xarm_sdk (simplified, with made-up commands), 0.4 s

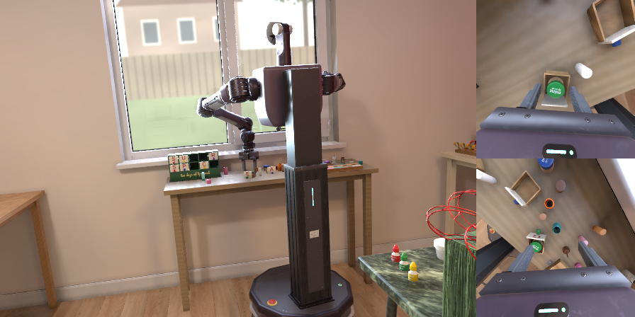R 427 -202 121, 1 0 -100, 71 -71 0, 90. L 432 81 38, 0 1 -100, -70 -71 0, 58. Base. Camera -1496 730 481, 94 -28 -17, -30 -95 -7
right.set_servo_cartesian([427.2, -202.4, 120.6, 179.9, -0.4, 44.9])
right.set_gripper_position(696)
left.set_servo_cartesian([431.7, 81.2, 38.1, -179.8, 0.3, -44.7])
left.set_gripper_position(448)
base.move(0.0, 0.0, 0.0)

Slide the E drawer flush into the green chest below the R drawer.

right.set_servo_cartesian([427.4, -202.4, 120.5, 179.9, -0.4, 44.9])
left.set_servo_cartesian([420.0, 91.8, 35.4, -179.8, 0.3, -44.7])
left.set_gripper_position(458)
base.move(0.0, 0.1, 0.0)
